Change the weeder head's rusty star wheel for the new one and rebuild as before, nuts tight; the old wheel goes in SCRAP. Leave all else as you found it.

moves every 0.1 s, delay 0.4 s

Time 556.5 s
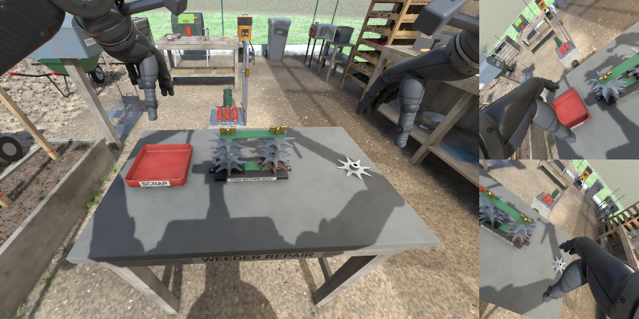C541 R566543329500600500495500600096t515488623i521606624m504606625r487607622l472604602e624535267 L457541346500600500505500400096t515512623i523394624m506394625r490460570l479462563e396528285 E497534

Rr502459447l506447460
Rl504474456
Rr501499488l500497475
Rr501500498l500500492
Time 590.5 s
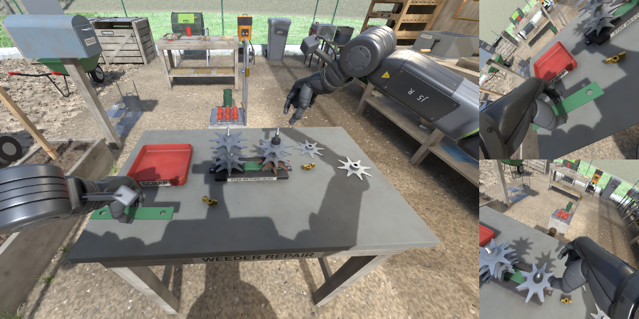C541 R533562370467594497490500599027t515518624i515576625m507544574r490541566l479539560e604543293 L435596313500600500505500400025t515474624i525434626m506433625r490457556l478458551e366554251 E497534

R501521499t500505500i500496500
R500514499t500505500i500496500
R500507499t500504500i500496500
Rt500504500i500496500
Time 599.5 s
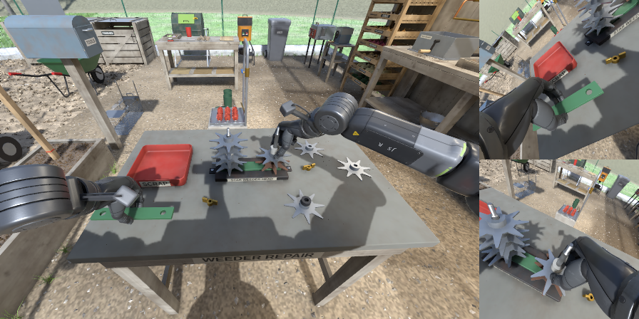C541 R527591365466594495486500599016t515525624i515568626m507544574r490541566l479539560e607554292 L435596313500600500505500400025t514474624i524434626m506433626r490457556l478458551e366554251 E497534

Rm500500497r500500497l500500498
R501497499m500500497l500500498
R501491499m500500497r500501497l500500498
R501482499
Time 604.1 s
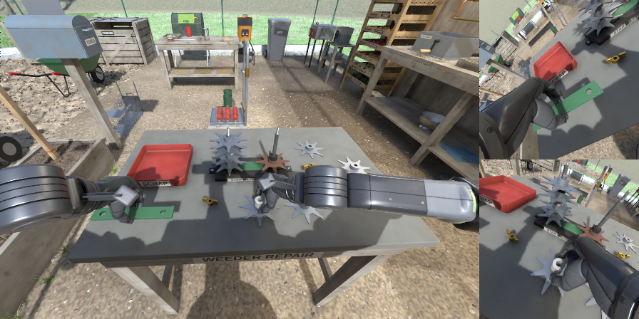C541 R514607327466594495487500599020t515523624i515570625m507545563r490543557l478541551e611560287 L435596313500600500505500400025t515474625i524434626m506434625r490457556l478458551e366554251 E497534

R501472499m500500502r500500502
R500456499r500499502
R501446500l501500501
R502441504e499469501
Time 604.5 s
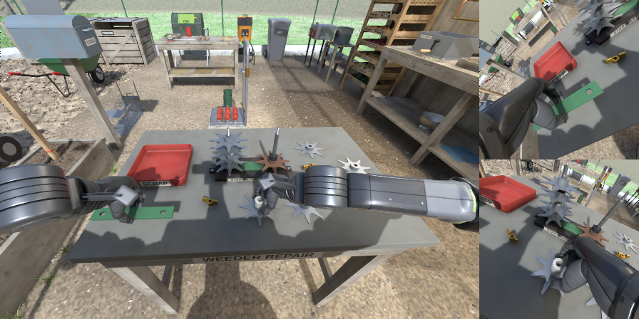C541 R514606327466594495487500599027t515518624i515575625m506543572r490541563l478540557e611560287 L435596313500600500505500400025t515474625i524434626m506434625r490457556l478458551e366554251 E497534

R505443510r500500501e498470500
R508446520l500500501
R512453530
R515463540
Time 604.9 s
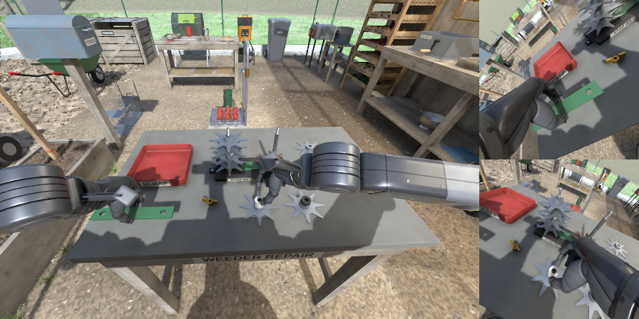C541 R514591327466594496487500599027t515518624i515576625m506543574r490541565l478539558e611553288 L435596313500600500505500400025t515474625i524434626m506434625r490457556l478458551e366554251 E497534

R518474546
R520482551
R520489551
R518501548
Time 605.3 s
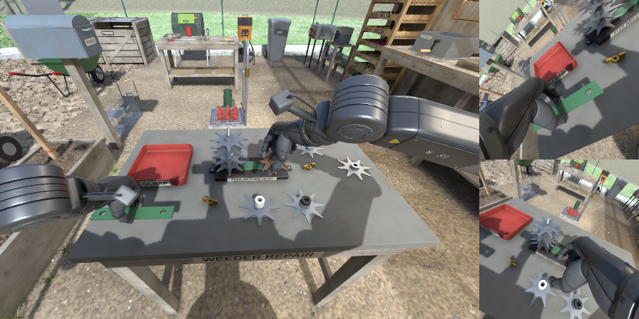C541 R517570335466594495487500599027t515518624i515576625m506543574r490541566l479539560e610543288 L435596313500600500505500400025t515474625i524434626m506434625r490457556l478458551e367554251 E497534

R515515540
R510532524
R505544508e505518498
R501550499e507519496
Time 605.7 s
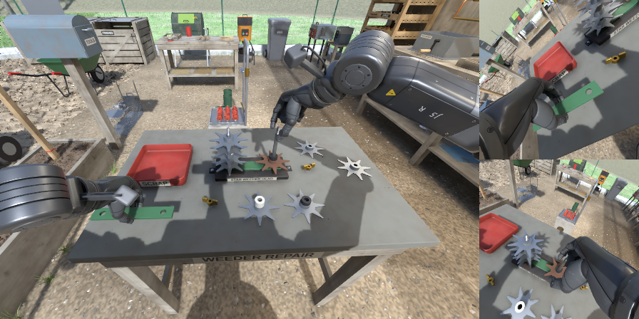C541 R524562354466594495486501599027t515518624i515576625m506543574r490541566l479539560e607541291 L435596313500600500505500400025t515474625i524434626m506434625r490457556l478458551e366554251 E497534

R500549498
R500547498
R500541499t500503500i500496500
R501531499t500505500i500495500
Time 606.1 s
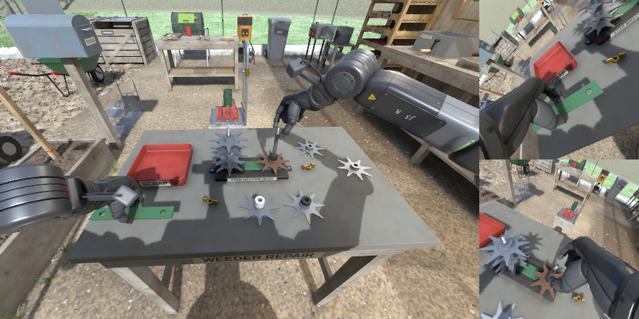C541 R528573365466594495486501599027t515518624i515576625m506543574r490541566l479539560e605547292 L435596313500600500505500400025t515474625i524434626m506434625r490457556l478458551e367554250 E497534

R501519499i500495500
R501508499t500504500i500494500
Rt500504500i500494500
R500499499i500494500
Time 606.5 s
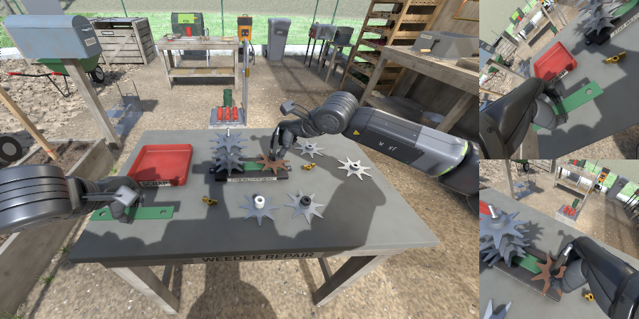C541 R527592365466594495486500599026t515518624i515575625m506543574r490541566l479539560e607555291 L435596313500600500505500400025t515474625i524434626m506434625r490457556l478458551e366554251 E497534

Rt500504500i500499500
Rt500504500
Rt500503499i501493498
Rt501509498i502486497m500500498r500500497l500500498
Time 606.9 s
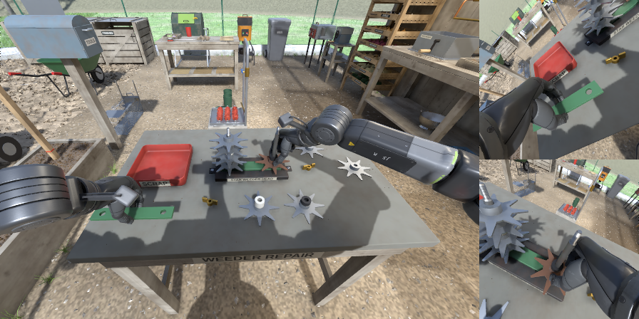C541 R528598365466594495487500599017t515524624i515569626m506543574r490541566l479539560e607557291 L435596313500600500505500400025t515474625i524434626m506434625r490457556l478458551e366554251 E497534

Rt501515496i503480494m500500497l501500497
Rt501516496m500500497r500500497
Rm500500497r500500497l501501497
Rm500500497r500500497
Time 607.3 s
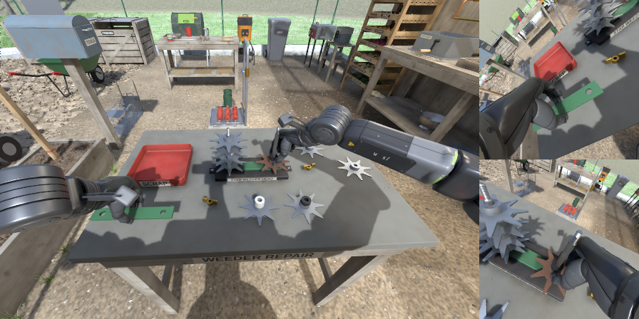C541 R527598365466594495487500599014t515526624i515567626m506543574r490541566l479539560e607557291 L435596313500600500505500400025t515474625i524434626m506434625r490457556l478458551e366554251 E497534

R501492498m500500497r500500497l500500498
R501483498t502516495m500500497r500500497l500500498
R501468498
R501455498m500500497r500501497l500501498
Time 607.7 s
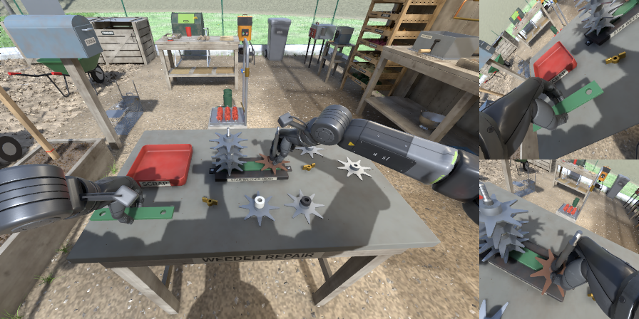C541 R527598365466594495487500599013t515527624i516565625m506544570r490541562l479540556e607557291 L435596313500600500505500400025t515474625i524434626m506434625r490457556l478458551e366554250 E497534

R500445499
R500442499
R500441499t501515496i502481494m500501498r500501499l500501498
R500441498e491473504
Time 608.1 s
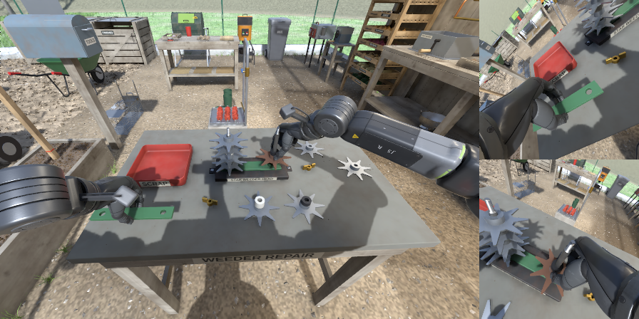C541 R528590365466594495487500599012t516528624i515566625m506544567r490540559l479540553e607555291 L435596313500600500505500400025t515474625i524434626m506434625r490457556l478458551e366554250 E497534

R489450499e485473507
R471465499500499500500i503483495m500501499r499501499
R453482500500498500500
R443494501
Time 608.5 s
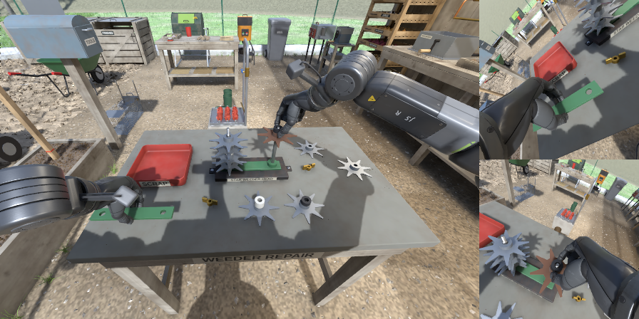C541 R527568365466594495487500599012t516527624i515565625m506544564r490542557l478542551e605546292 L435596313500600500505500400025t515474625i524434626m506434625r490457556l478458551e366554250 E497534

R440500501500498500500
R438501500
R439501500501498501500
R440502499501498501500
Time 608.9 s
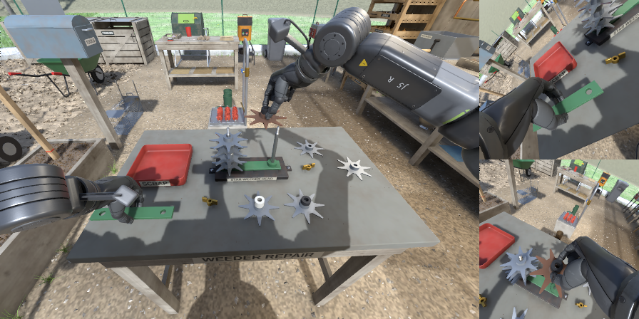C541 R515556365466594495485500599013t516527624i515565625m506545563r490543556l478542551e597537297 L435596313500600500505500400025t515474625i524434626m506434625r490457556l478458551e366554251 E497534

R440502500
R440501500500498500500
R441503500
R442506500501498500500
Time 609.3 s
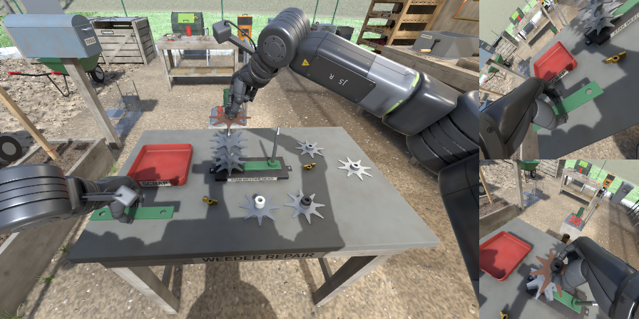C541 R490557366466594494482500598013t516527624i515565625m506545562r490543556l478542550e579535304 L435596313500600500505500400025t515474625i524434626m506434625r490457556l478458551e367554250 E497534

R444515500e445500497
R447523500501499501500e447504495
R454533500e454511494
R462542500
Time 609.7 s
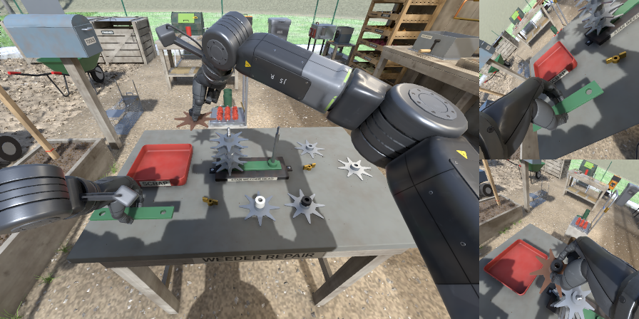C541 R466559366467594492480501598013t516527624i515565625m506545562r490543556l478542550e558534308 L435596313500600500505500400025t515474625i524434626m506434625r490457556l478458551e367554250 E497534

R470550500
R477554500500500500500
R484549499
R488541498
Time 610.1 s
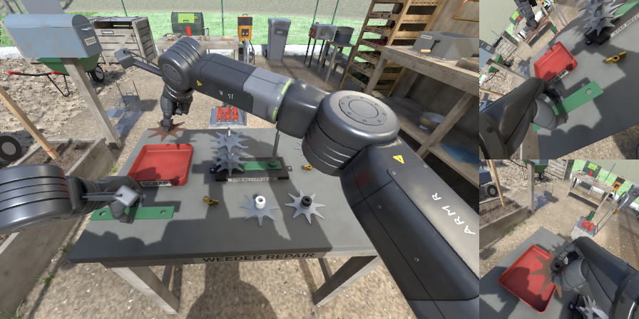C541 R445570367467594492478500598013t516527624i515565625m506545562r490543556l478542550e537536306 L436596313500600500505500400025t515474625i524434626m506434625r490457556l478458551e367554251 E497534

R493525499
R498510499
hold
hold
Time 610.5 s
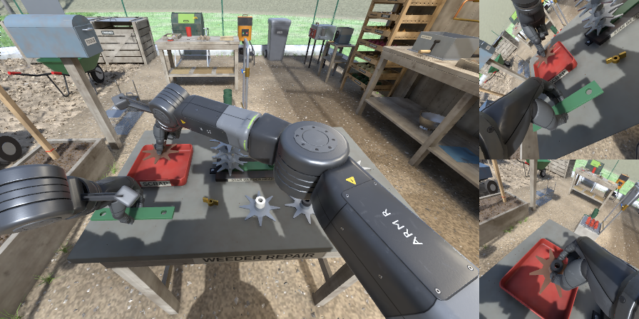C541 R436591367467594492478501598013t516527624i515565625m506545562r490543556l478542550e526546304 L436596313500600500505500400025t515474625i524434626m506434625r490457556l478458551e367554251 E497534

hold
hold
hold
R502497498
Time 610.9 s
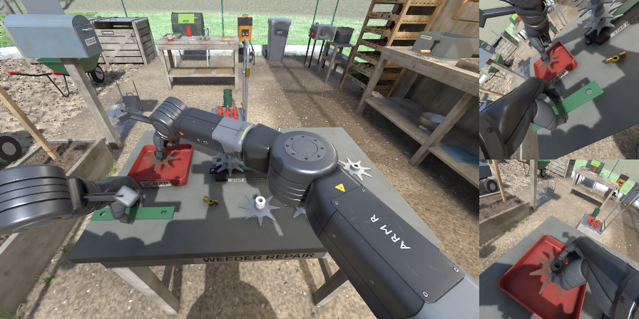C541 R435596367467594492478500598013t516527624i515565625m506545562r490543556l478542550e524550304 L436596313500600500505500400025t515474625i524434626m506434625r490457556l478458551e367554251 E497534

hold
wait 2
R502499498
R502505498
R502513499
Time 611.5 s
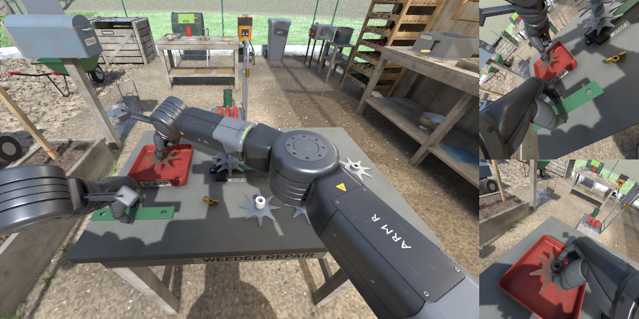C541 R435595367467594492478500598013t516527624i515565625m506545562r490543556l478542550e524550304 L436596313500600500505500400025t515474625i524434626m506434625r490457556l478458551e367554251 E497534

R501519499t501514496i502485495
R501520499
R501515498
R501510498i502486496
R501504498
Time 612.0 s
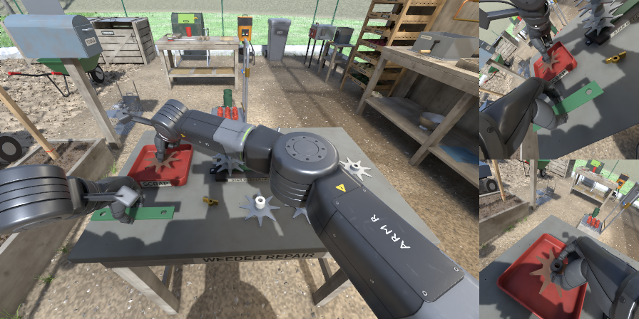C541 R435598367467594492478500598013t516527624i515565625m506545562r490543556l478542550e524551304 L436596313500600500505500400025t515474625i524434626m506434625r490457556l478458551e367554251 E497534

R501501499t501511497i502489497
Rt500504499i500496499
Rt500499500i500501500
Rt500499500i500501500
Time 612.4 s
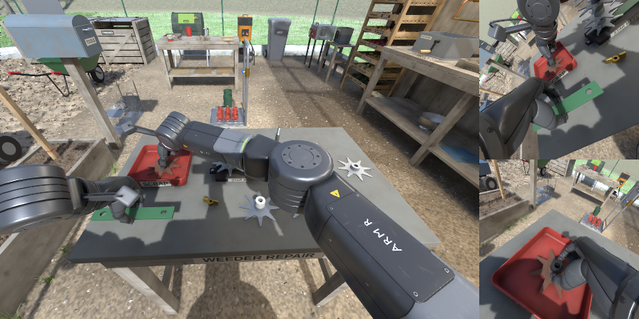C541 R435605367467594492478500598014t516526624i515564625m506545562r490543556l478542550e524555304 L436596313500600500505500400025t515474625i524434626m506434625r490457556l478458551e367554251 E497534

Rt500498500i500501500 Lt503480494
Rt500498500i500502500
Rt500494500i500507500m500499502r500499501l500499501
Rt500493500i500508500m500499505r501497503l501497503
Rt499496500m500499506r500498506l500499504
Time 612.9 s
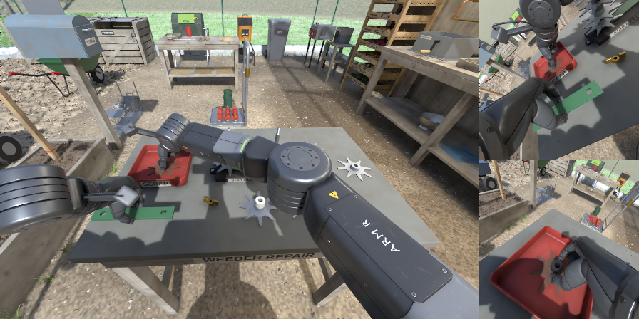C541 R435606367467594492478500598016t516525624i515566626m506545562r490543556l478542550e524556304 L436596313500600500505500400025t515474625i524434626m506434625r490457556l478458551e367554251 E497534

Rm500500506r500499504l500499503
Rm500500506r500500503l501500505
Rm500499505r500500502l501499504
R501498498t500503500i500496500r500500505l501500504
R501494497t500505500i500494500m500500502
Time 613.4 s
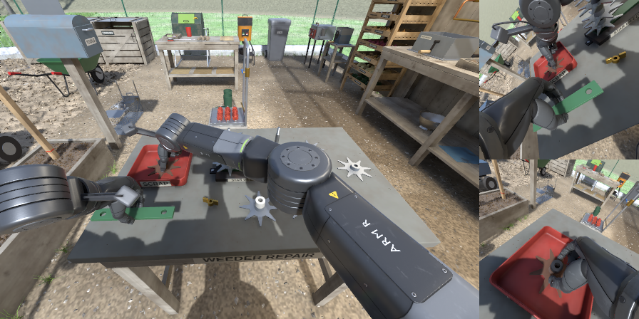C541 R435606367467594492478500598026t515518624i515574626m506544567r490540559l478540553e524556304 L436596313500600500505500400025t515474625i524434626m506434625r490457556l478458551e367554251 E497534

R501490497i500494500e501500500
Rt500504500i500494500
R501496498t500503500i500494499
Rt500503500i500494499
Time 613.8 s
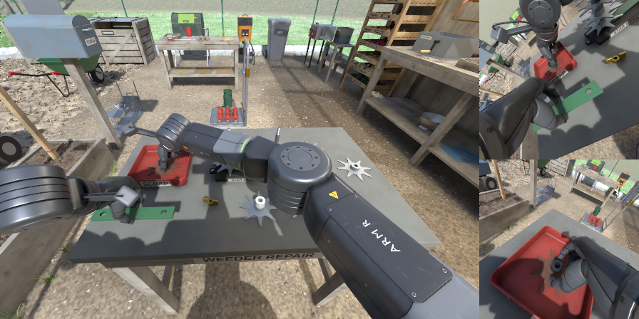C541 R435606367467594492478500598025t515519624i515574626m507543573r490540564l479539558e524556304 L436596313500600500505500400025t515474625i524434626m506434625r490457556l478458551e367554251 E497534

Rt500504500i500495500
Rt500504500
Rt500501500i500499500
Rt501505499i501495498m500500499r500500499l500500499
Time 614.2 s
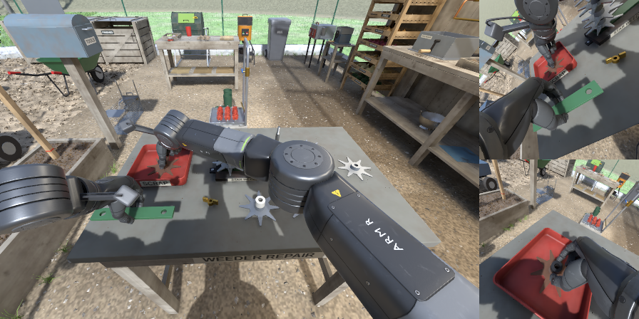C541 R435603366467594492478500598016t515524624i515567626m507544574r490540566l479539559e524555304 L436596313500600500505500400025t515474625i524434626m506434625r490457556l478458551e367554251 E497534

Rt501511497i502489496m500500497r500500497l500500497
Rt501514497i502487496
Rm500500497r500500497
Rt501514496i502487496m500500497r500500497l501501498
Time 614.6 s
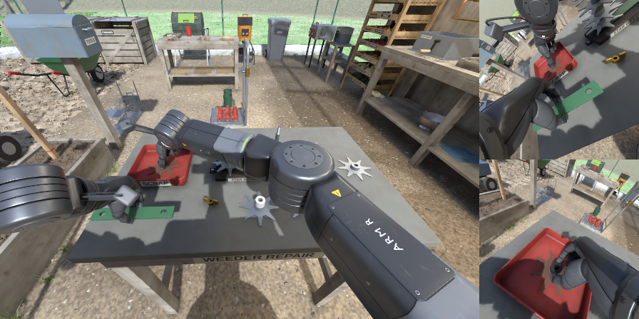C541 R435603366467594492478500598013t515526624i515564626m507544574r490540566l479539559e524555304 L436596313500600500505500400025t515474625i524434626m506434625r490457556l478458551e367554251 E497534

R502491499m500500497l501501498
R503479499m500500497r500500497l501501498
R506464499m500500497l500500498
R511452498m500500497r500501497l500500498
R518444498
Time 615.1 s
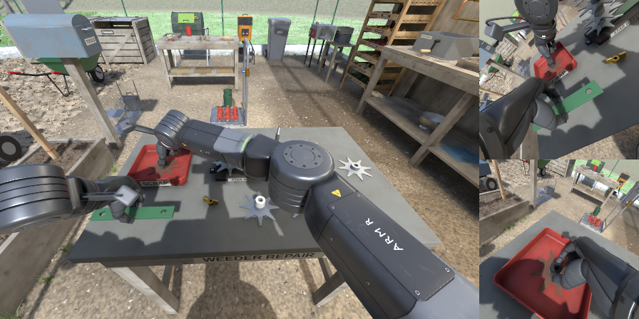C541 R435603366467594492478500598011t515527624i515562625m507544570r490540562l479540556e524555304 L436596313500600500505500400025t515474625i524434626m506434625r490457556l478458551e367554251 E497534

R525442499m500500497r500501498l500501498
R532446499
R538452499500501500500
R544459498m500501498r500501499
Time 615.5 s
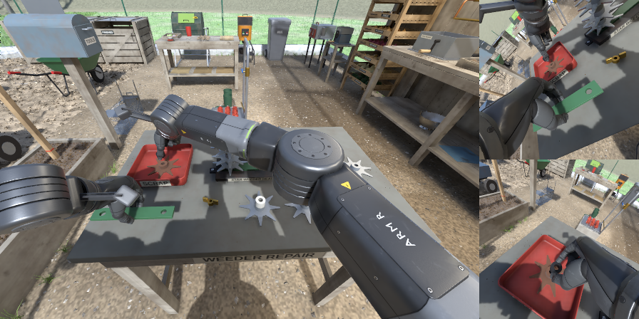C541 R436592366467594492478500598011t515528624i515562625m507544567r490540559l479540553e527549305 L436596313500600500505500400025t515474625i524434626m506434625r490457556l478458551e367554251 E497534

R550466498500502500500
R556475499500502500500
R559484499500503500500r499501499
R561491499499503500500
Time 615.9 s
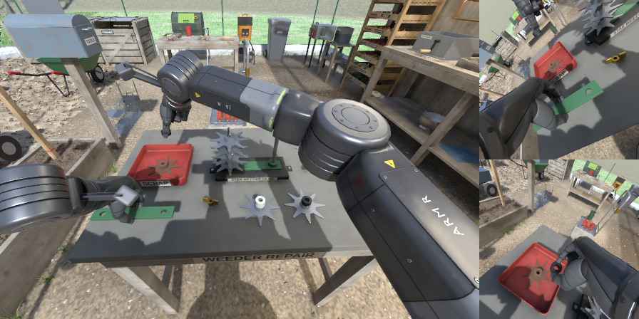C541 R448570366467594493479500598011t515528624i515562625m507544564r490541557l478541552e539537307 L436596313500600500505500400025t515474625i524434626m506434625r490457556l478458551e367554251 E497534

R561495499499503500500
R561497499499503500500
R561498499500503500500
R562499499500503500500
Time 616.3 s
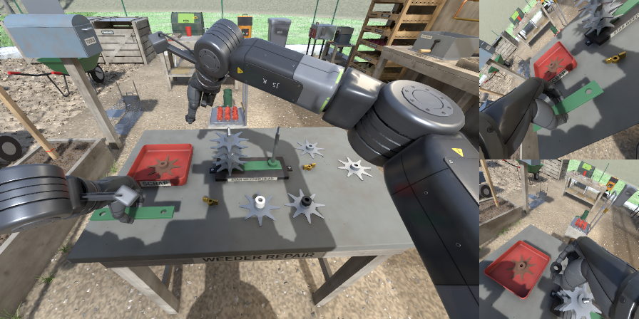C541 R468560366466594495482499598011t515528624i515562625m507545562r490542556l478541551e558532307 L436596313500600500505500400025t515474625i524434626m506434625r490457556l478458551e367554251 E497534

R562499499500503500500
R561499499
R561498499500503500500
R561498499500503500500
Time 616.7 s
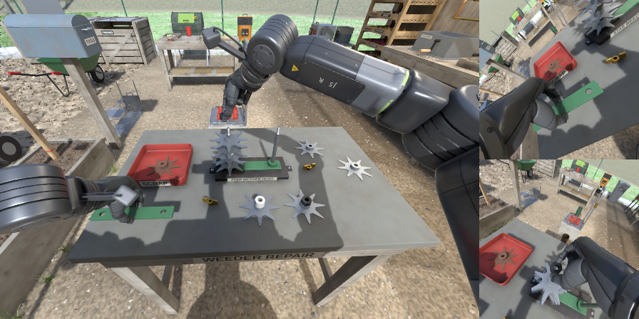C541 R492559366466594496487500599011t515528624i515562625m507545562r490542556l478542551e579533304 L435596313500600500505500400025t515474625i524434626m506434625r490457556l478458551e367554251 E497534

R562498499500503500500
R561498499499503500500
R561498499499503500500
R561498499500503499500
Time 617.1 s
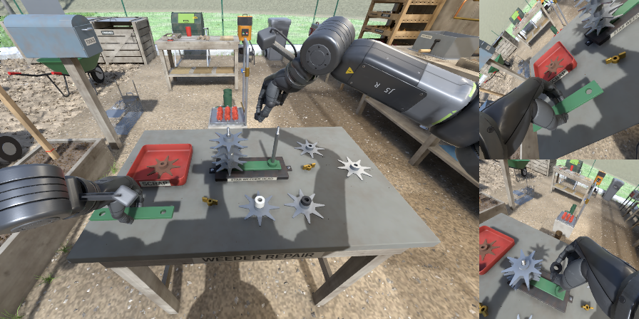C541 R516559366465594497490499600011t515528624i515562625m507545562r490542556l478542551e596537297 L435596313500600500505500400025t515474625i524434626m506434625r490457556l478458551e366554250 E497534

R561499499500503499500e525504475
R560499499500503500500
R561500499500503500500
R560506499500503500500
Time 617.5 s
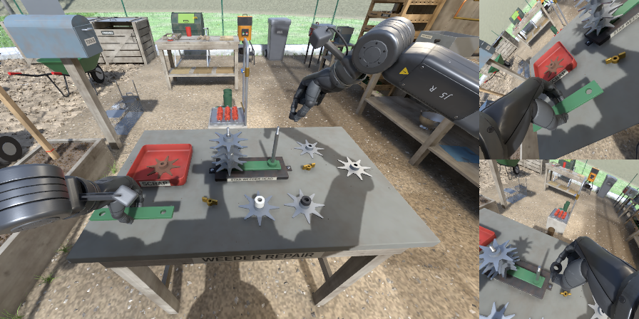C541 R540558367465594498495500600011t515528624i515562625m507545562r490542556l478542551e610540288 L435596313500600500505500400025t515474625i524434626m506434625r490457556l478458551e366554251 E497534

R558513499500503500500
R554523500500503500500
R549533499
R540541499500502499500
